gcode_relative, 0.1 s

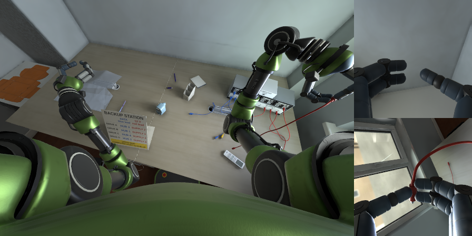R 308 -465 1371, -63 -51 -58, 42 41 -81, 3, tips 0 -10 127, 12 10 131, -12 9 131. L 552 422 1314, 99 -9 13, 8 99 11, 20, tips 0 19 129, 12 -18 130, -12 -18 130. Base. Head 0 62. Camera 99 0 1655, 47 0 -88, 0 -100 0

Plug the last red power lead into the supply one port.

T1 G91 G1 X-0.8 Y-3.4 Z23.8 A-1.3 B-3.5 C0.2 S0.0
T2 G91 G1 X-0.2 Y-0.3 Z0.2
